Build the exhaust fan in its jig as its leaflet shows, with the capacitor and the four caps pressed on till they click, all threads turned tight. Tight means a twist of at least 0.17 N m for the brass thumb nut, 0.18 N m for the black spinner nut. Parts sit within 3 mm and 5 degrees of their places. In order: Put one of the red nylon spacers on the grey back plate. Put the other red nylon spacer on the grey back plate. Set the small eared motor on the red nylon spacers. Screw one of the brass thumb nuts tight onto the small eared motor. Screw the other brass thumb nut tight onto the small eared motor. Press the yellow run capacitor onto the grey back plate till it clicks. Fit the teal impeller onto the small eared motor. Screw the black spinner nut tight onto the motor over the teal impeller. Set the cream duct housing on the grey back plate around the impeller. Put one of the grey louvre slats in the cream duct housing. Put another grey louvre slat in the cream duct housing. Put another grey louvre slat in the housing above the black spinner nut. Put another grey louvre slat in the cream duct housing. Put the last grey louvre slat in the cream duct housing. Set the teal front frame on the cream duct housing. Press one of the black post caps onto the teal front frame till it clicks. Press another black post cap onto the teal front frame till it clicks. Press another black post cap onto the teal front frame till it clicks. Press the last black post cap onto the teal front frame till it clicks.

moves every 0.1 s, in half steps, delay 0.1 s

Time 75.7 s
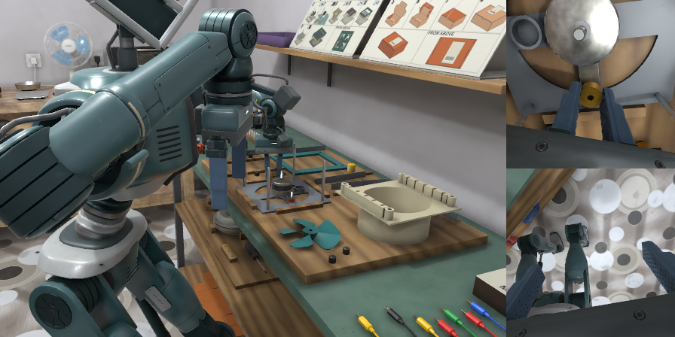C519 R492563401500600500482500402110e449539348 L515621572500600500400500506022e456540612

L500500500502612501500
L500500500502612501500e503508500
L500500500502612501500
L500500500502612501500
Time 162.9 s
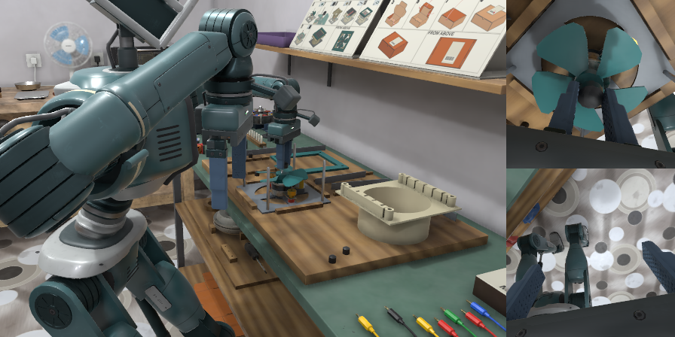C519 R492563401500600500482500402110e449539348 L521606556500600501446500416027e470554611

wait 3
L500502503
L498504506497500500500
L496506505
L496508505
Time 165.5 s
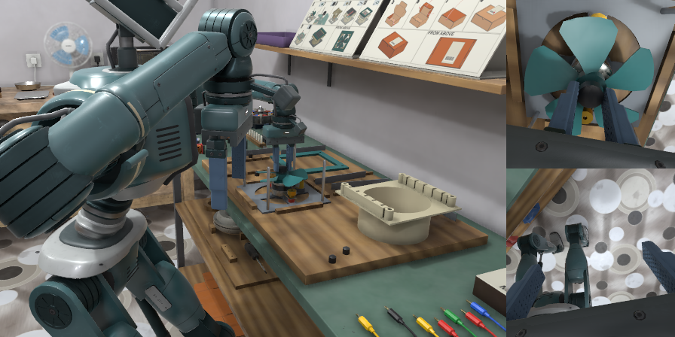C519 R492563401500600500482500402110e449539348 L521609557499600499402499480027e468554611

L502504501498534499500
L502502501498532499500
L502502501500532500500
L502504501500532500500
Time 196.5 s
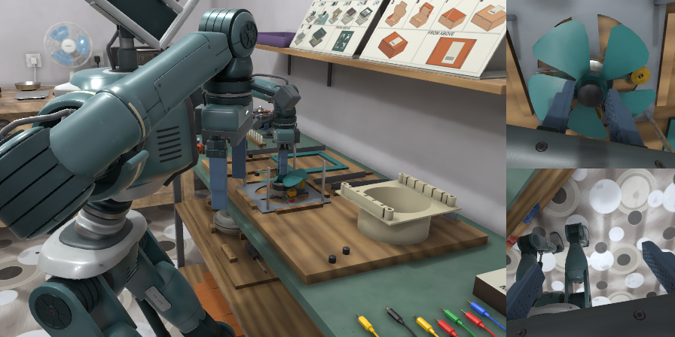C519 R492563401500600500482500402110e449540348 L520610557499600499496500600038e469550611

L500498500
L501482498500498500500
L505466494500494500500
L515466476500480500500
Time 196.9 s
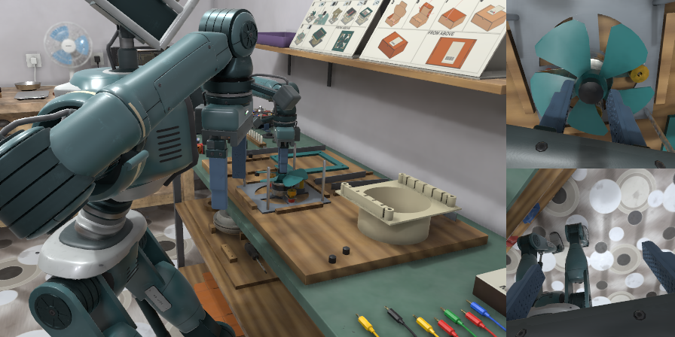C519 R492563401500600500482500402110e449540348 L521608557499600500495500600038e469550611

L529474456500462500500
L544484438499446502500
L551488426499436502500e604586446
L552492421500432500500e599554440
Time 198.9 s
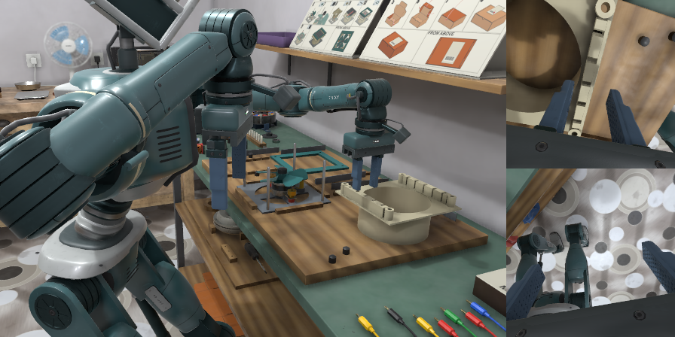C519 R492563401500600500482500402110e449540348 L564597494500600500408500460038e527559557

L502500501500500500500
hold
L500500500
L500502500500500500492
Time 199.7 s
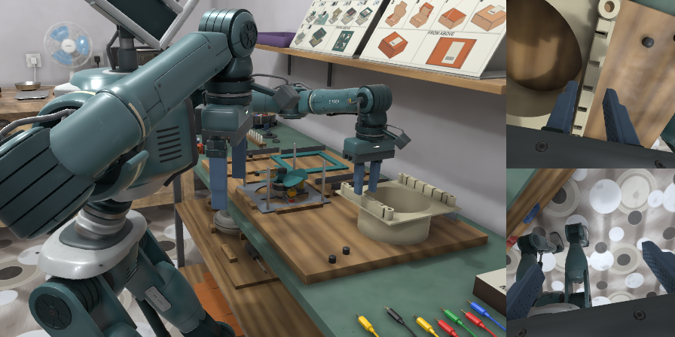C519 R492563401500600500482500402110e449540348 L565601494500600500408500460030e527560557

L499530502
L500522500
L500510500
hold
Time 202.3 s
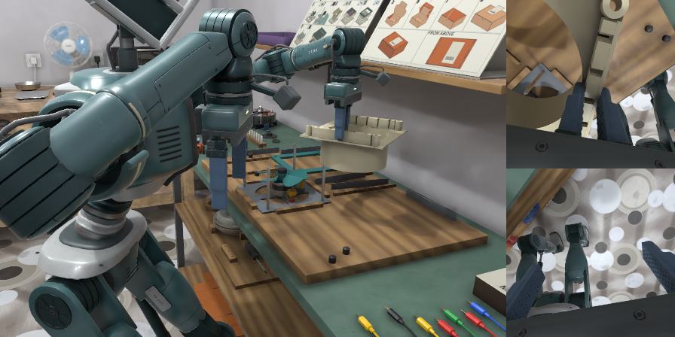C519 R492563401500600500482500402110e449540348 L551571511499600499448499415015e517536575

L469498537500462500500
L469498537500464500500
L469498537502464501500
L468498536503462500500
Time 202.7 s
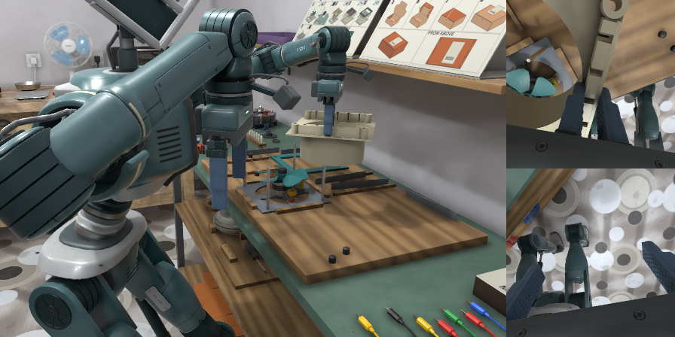C519 R492563401500600500482500402110e449540348 L544571519499600499474499404015e511536584

L469498537503462500500
L469498537502464501500
L469498537502464501500
L469504537502464501500
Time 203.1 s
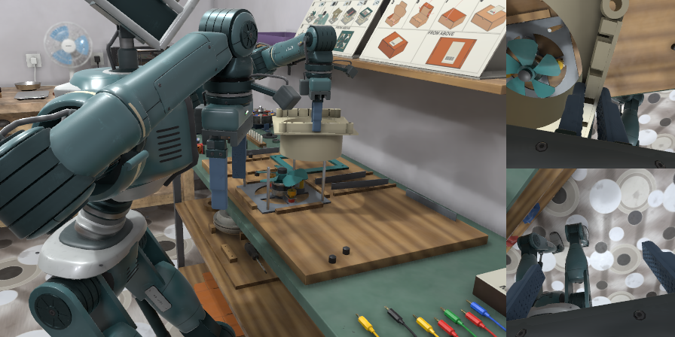C519 R492563401500600500482500402110e449540348 L537571526499600499501499400015e504537591

L469514534502464501500
L473532530502470501500
L480550525503476500500
L486554517503482500500
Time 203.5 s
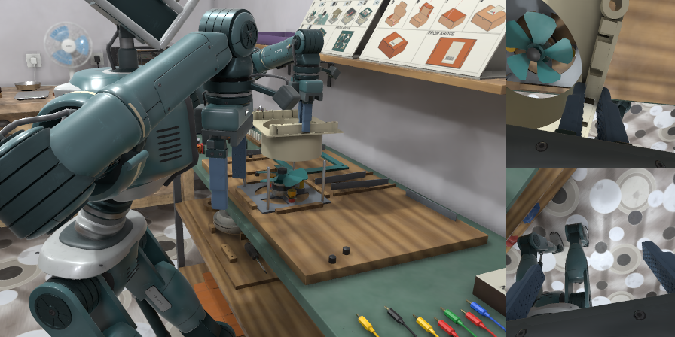C519 R492563401500600500482500402110e449540348 L531574533499600499527499404015e497540597

L491544511502490501500
L496526505502496501500
L499510502
hold
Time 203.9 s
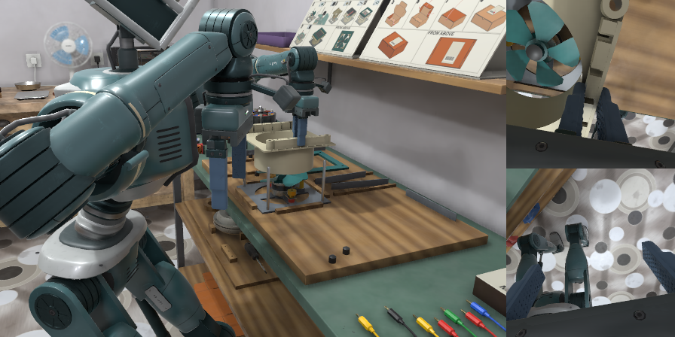C519 R492563401500600500482500402110e449540348 L529584536499600499535499406015e494544601

hold
L499500502
L499502502503500500500
L497504500
L497504500504498501500
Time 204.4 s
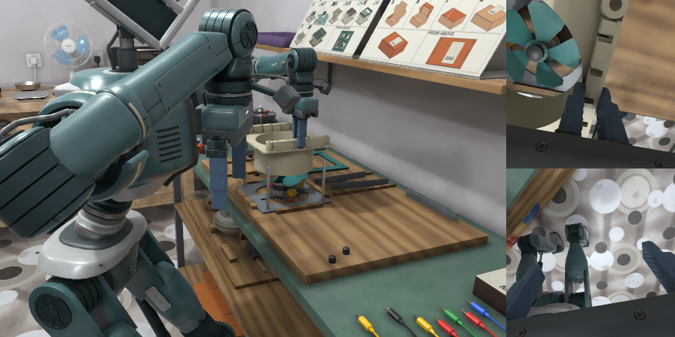C519 R492563401500600500482500402110e449540348 L529584536500600499535500406015e494545601

L498506499
L500508500
L500510500
L499510502
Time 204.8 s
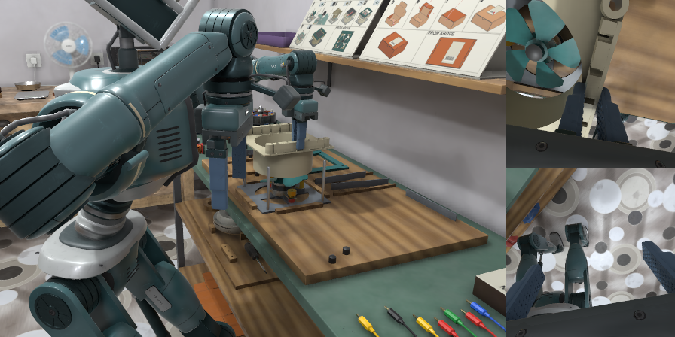C519 R492563401500600500482500402110e449540348 L529586536499600501536501407015e494545600

L499510502
L499510502
L500510500
L500508500
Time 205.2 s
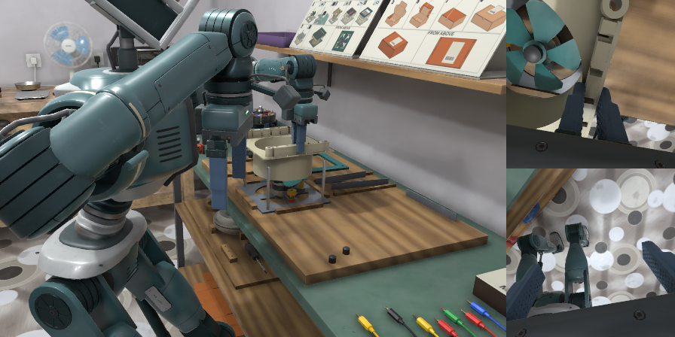C519 R492563401500600500482500402110e449540348 L529588536499600501536501407015e494546601

L500508500e499496502
L500510500e497496503
L500510500
L499510502
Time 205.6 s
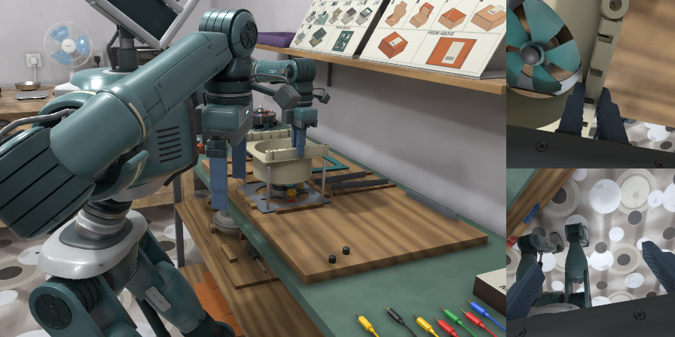C519 R492563401500600500482500402110e449540348 L529591536499600501536501407015e493545601

L499510502
L500510500
L500508500
L500508500
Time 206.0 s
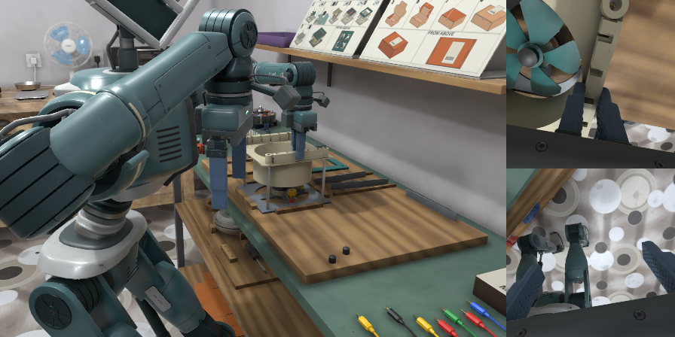C519 R492563401500600500482500402110e449540348 L529593536499600501536501407015e493546601

L499510502
L499510502
L499510502
L499512502
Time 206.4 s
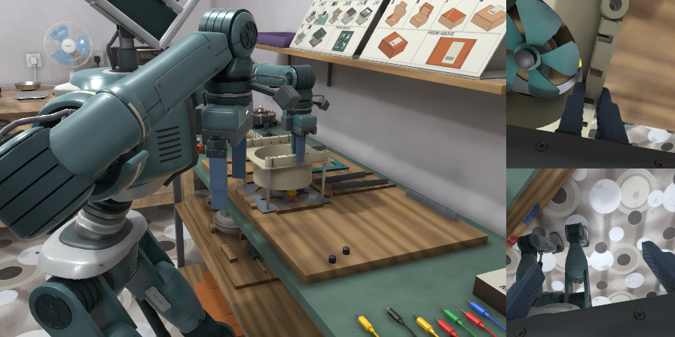C519 R492563401500600500482500402110e449540348 L529595536500600501536501407015e493547601

L499510502
L499510502
L499510502
L499510502
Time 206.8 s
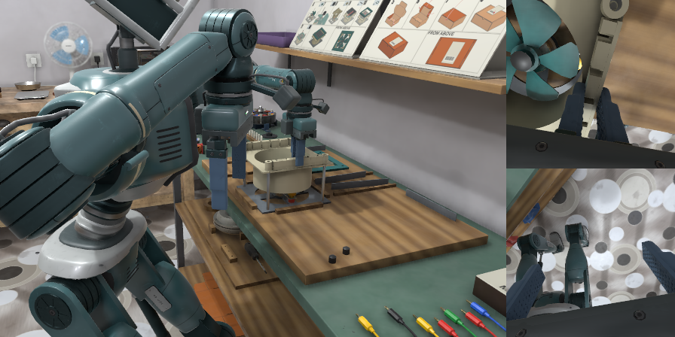C519 R492563401500600500482500402110e449540348 L529598536500600501536501407015e493548601

L499510502
L499510502
L499510502
L499510502
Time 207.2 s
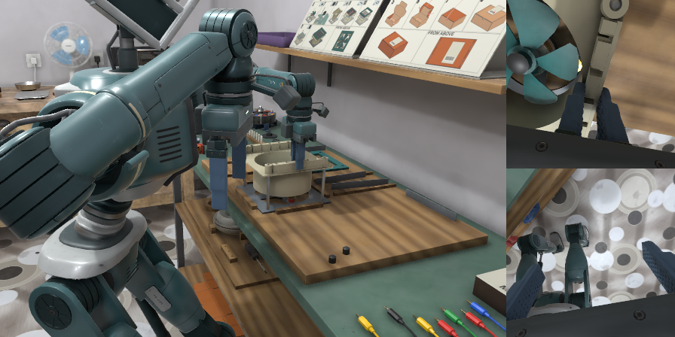C519 R492563401500600500482500402110e449540348 L529600536499600500536501407015e493548602

L499510502
L499510502
L499510502
L499510502
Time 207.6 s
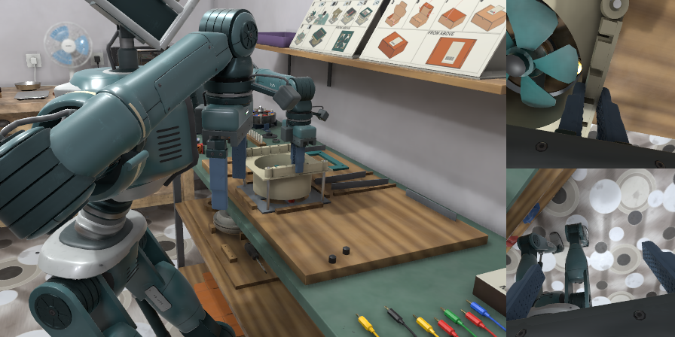C519 R492563401500600500482500402110e449540348 L529602536499600500536501407015e493549602

L499510502
L499510502
L499510502
L499510502
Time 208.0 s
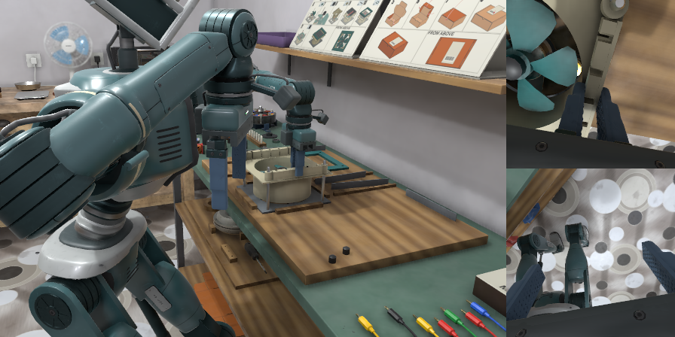C519 R492563401500600500482500402110e449540348 L529605536499600500536501407015e493550602

L499508502
hold
L500498500
L499498502
hold
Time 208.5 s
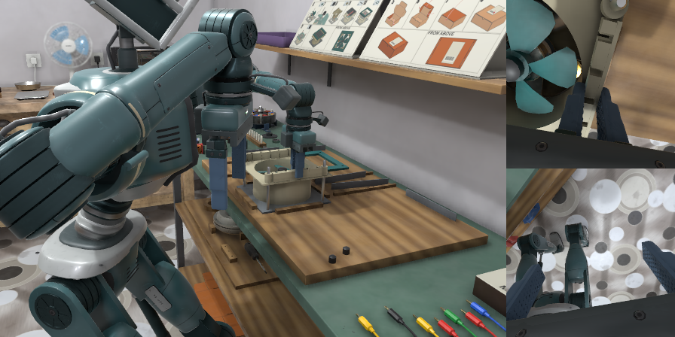C519 R492563401500600500482500402110e449540348 L529606536499600500536501407015e493550602

hold
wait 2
L499500502502500501510
hold
hold
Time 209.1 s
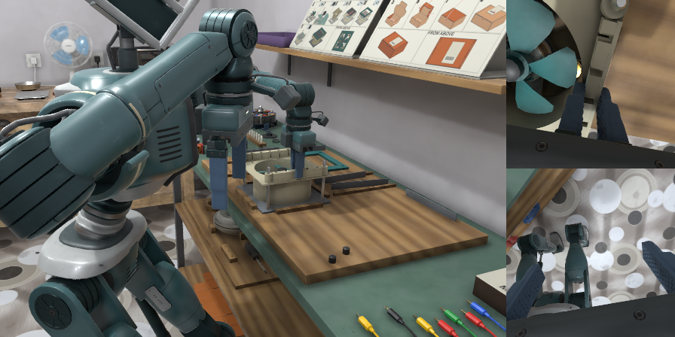C519 R492563401500600500482500402110e449540348 L529606536499600500536501407018e493550602

hold
L500496500
L500480500
L500464500
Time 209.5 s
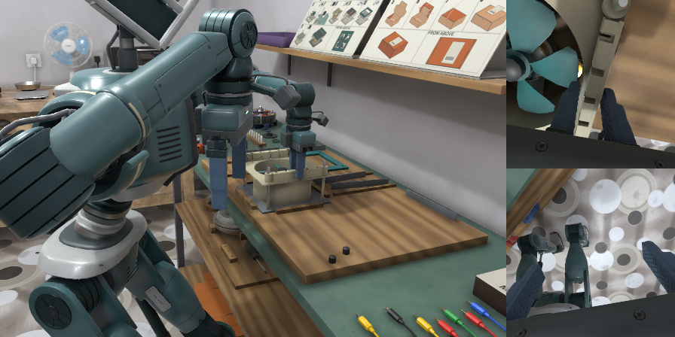C519 R492563401500600500482500402110e449540348 L528606536499600501536501407025e493550602

L500464503
L499472507
L499482520
L497488539
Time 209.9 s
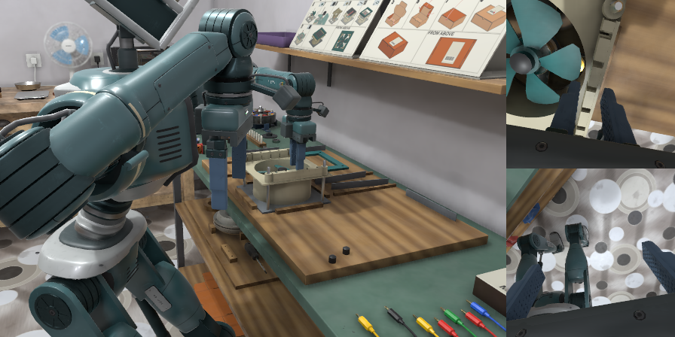C519 R492563401500600500482500402110e449540348 L528599537499600501536501407025e492548602

L491492568
L489492592
L488492609
L488492612
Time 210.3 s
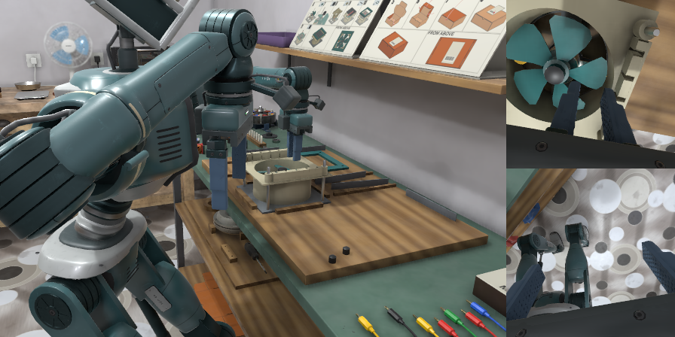C519 R492563401500600500482500402110e449540348 L527597550499600501536501407025e481551608

L487492613
L488492612
L488492609
L487492601e446522502
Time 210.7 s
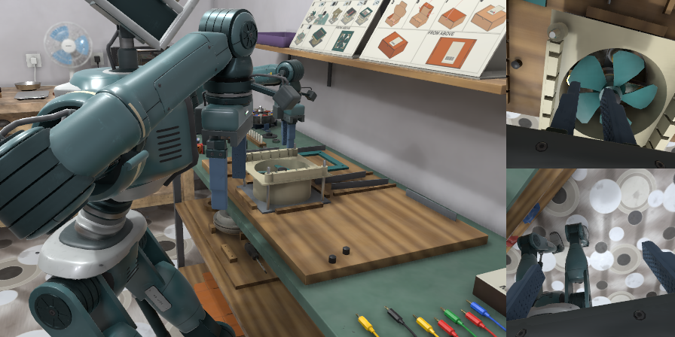C519 R492563401500600500482500402110e449540348 L525595573499600500536500407025e463555612

L489496582
L493500565
L492510569503502500500
L489520582
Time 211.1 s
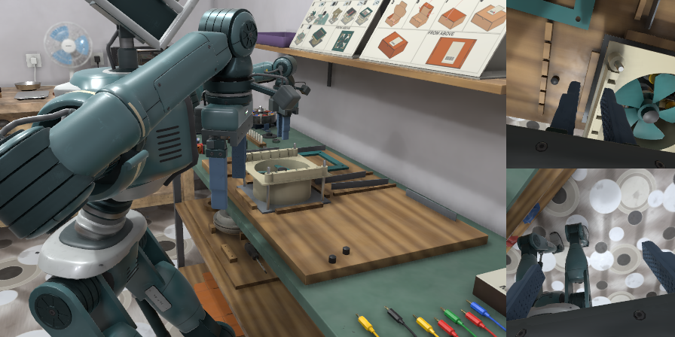C519 R492563401500600500482500402110e449540348 L523594591499600500536500407025e454558613

L488528596
L487532603
L487534606e478508498
L487532606e488510498
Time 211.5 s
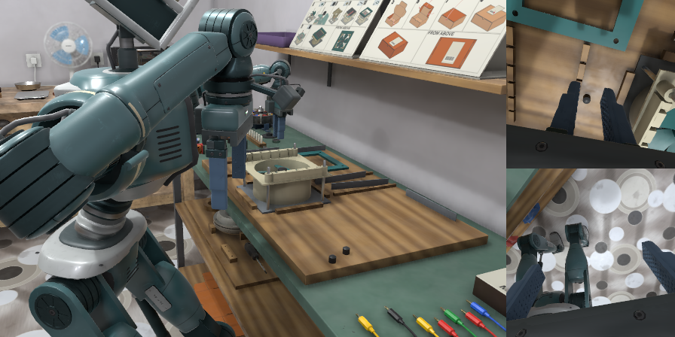C519 R492563401500600500482500402110e449540348 L520599610500600500535500406025e447559613

L487532606
L487532606
L487532606
L487532606502502501500
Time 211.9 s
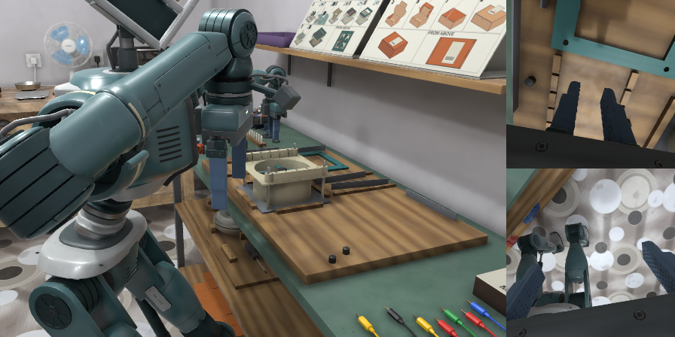C519 R492563401500600500482500402110e449540348 L518606633500600500535500406025e446560612

L487532603e536500501
L491528596
L493522577
L494518557
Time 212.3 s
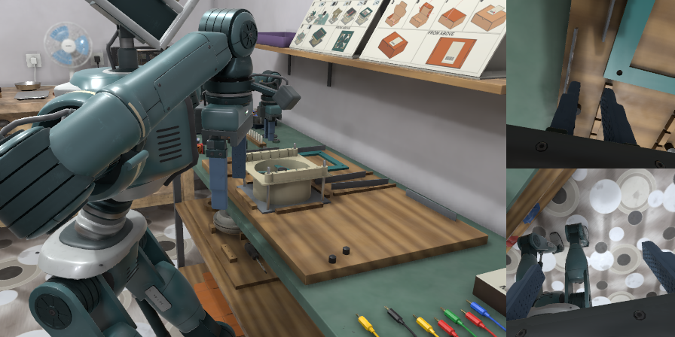C519 R492563401500600500482500402110e449540348 L515613654500600499535500406025e453559613

L498516534503500500500
L500514518
L502508507
hold
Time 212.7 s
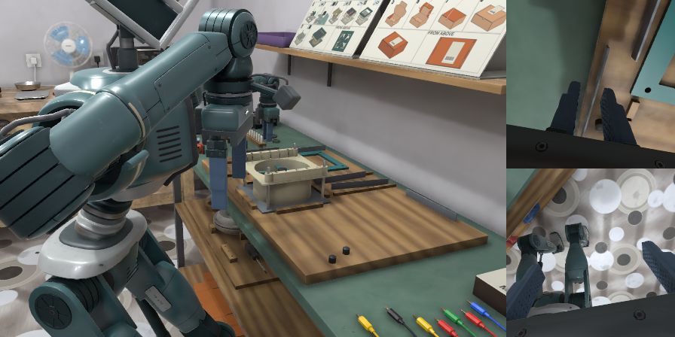C519 R492563401500600500482500402110e449540348 L515617663500600500535500406025e459557613

L500500500
hold
L501504498500500500491
L504514493
L506526487498500499500
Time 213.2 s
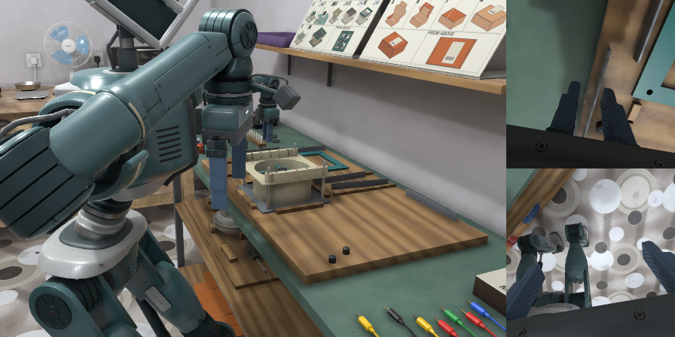C519 R492563401500600500482500402110e449540348 L515617663500600500535500406023e459557613

L503534487
L502538488498502499500
L502532494
L501522498
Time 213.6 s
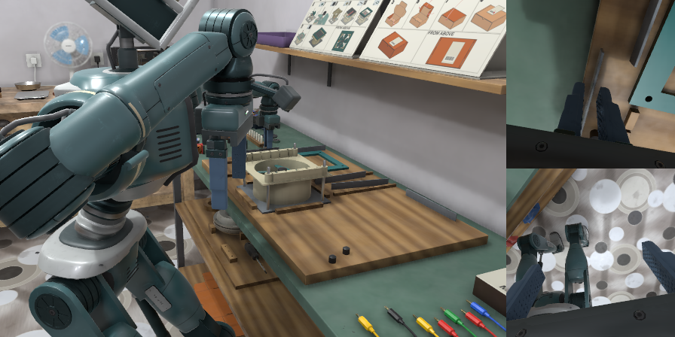C519 R492563401500600500482500402110e449540348 L515624661500600500534499406016e459557613

L500510500
hold
hold
hold
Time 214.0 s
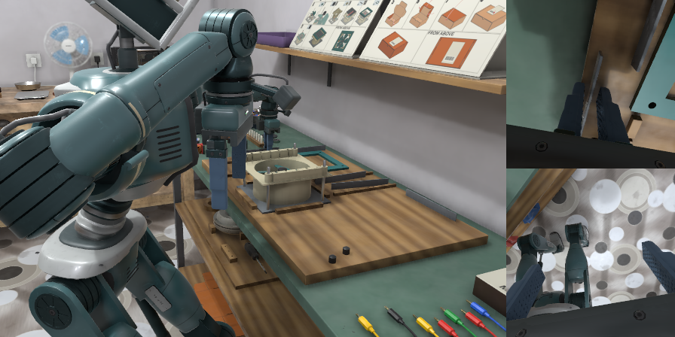C519 R492563401500600500482500402110e449540348 L516627660501600499534499406016e459557613

L500500500500500500484
hold
hold
hold
L500490500
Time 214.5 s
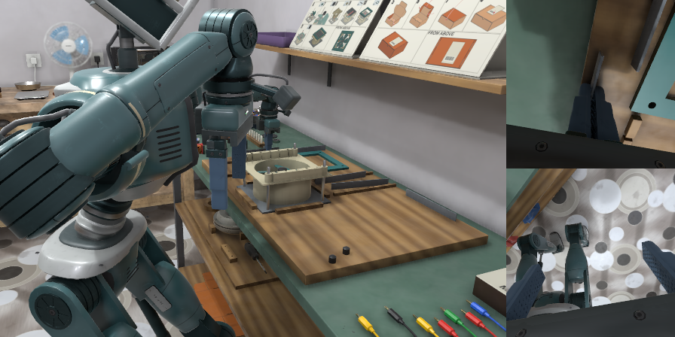C519 R492563401500600500482500402110e449540348 L516627660501600499534499406002e459557613

L501470498
L504456485499504502500
L510452466499514502500
L515454445500522500500e470510501
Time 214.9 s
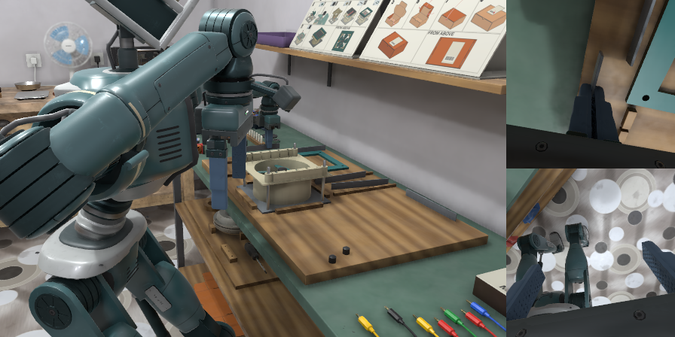C519 R492563401500600500482500402110e449540348 L516621659500600499533499406002e458557613

L518460424500530500500
L522464414498534499500
L523464413497536500500
L523464413497536500500
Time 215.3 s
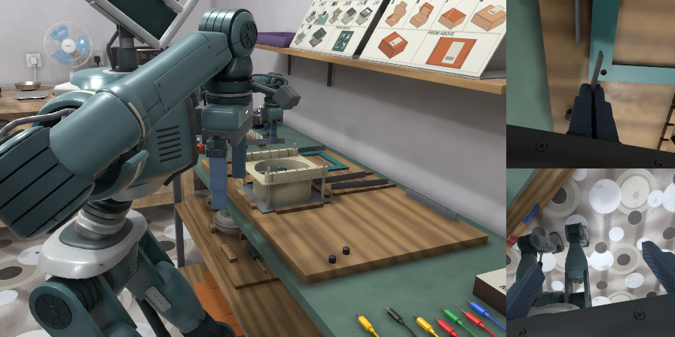C519 R492563401500600500482500402110e449540348 L519612645501600500513500401002e451559613

L523464410499536502500
L523466410499534502500e506504499
L524466411499534502500
L523464413497536500500
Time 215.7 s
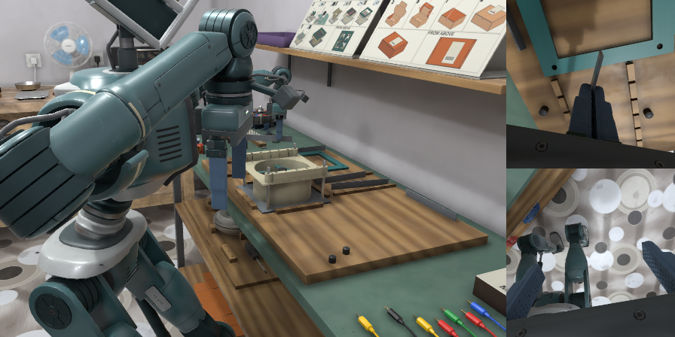C519 R492563401500600500482500402110e449540348 L524605626500600500487500401002e450559613

L521464411498536499500
L521464411498534499500
L524464411499534502500
L524466411499536502500
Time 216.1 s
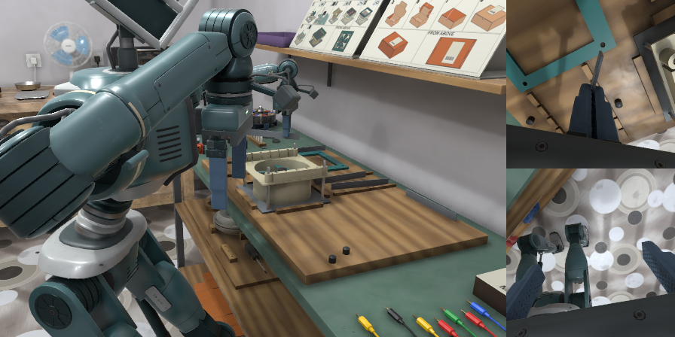C519 R492563401500600500482500402110e449540348 L528597608500600500462500407002e454557613

L523470410500536500500
L523480410500536500500
L524490408500538500500
L522500407497538500500
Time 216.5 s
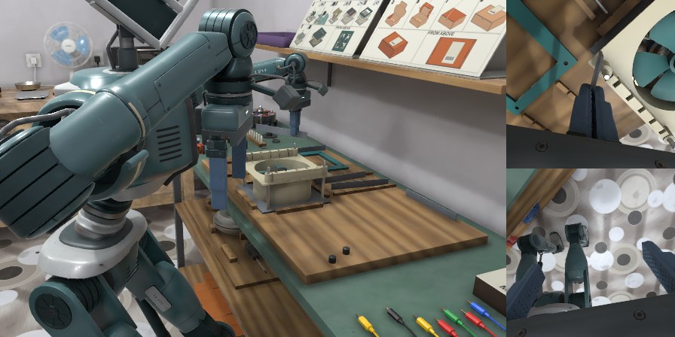C519 R492563401500600500482500402110e449540348 L533591589500600500439500421002e464555612

L522508407498536499500
L522512407500536500500
L522514407500538500500
L521514411498536499500
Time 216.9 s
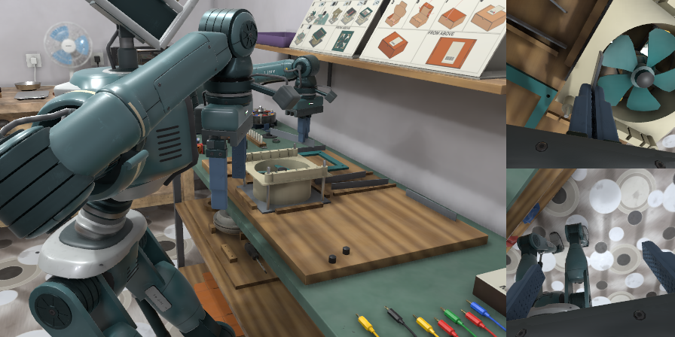C519 R492563401500600500482500402110e449540348 L537592569500600500420500440002e476552609

L519514420498532499500e556484473
L517516436500526500500
L512518458500516500500
L505516478500508500500
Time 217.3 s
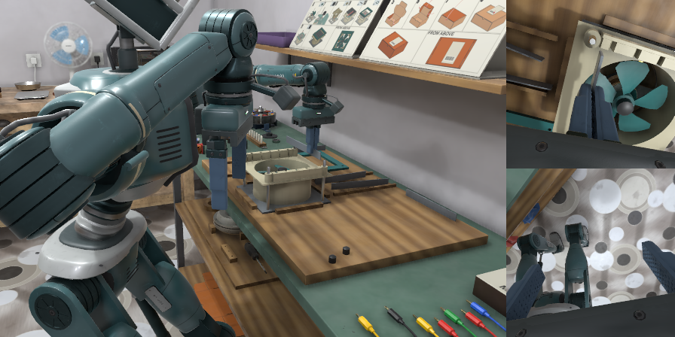C519 R492563401500600500482500402110e449540348 L541595553500600501408500461002e488549604

L501508493498504499500
hold
hold
hold
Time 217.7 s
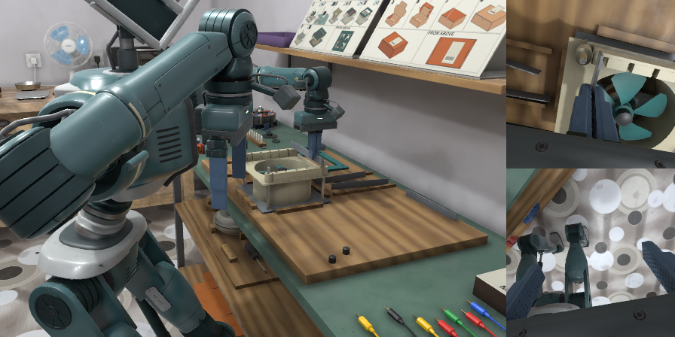C519 R492563401500600500482500402110e449540348 L542597550500600500407500464002e489549604

hold
L496500502
L493500505
L492500506
L493500505499500502500
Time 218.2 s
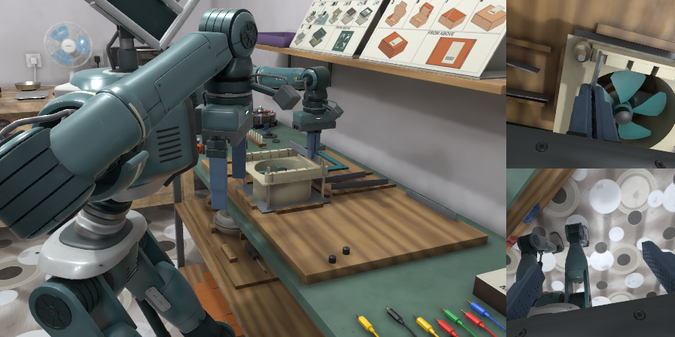C519 R492563401500600500482500402110e449540348 L541597551500600500407500464002e489549604

L492500504
L493502502
L496506502
L499510502
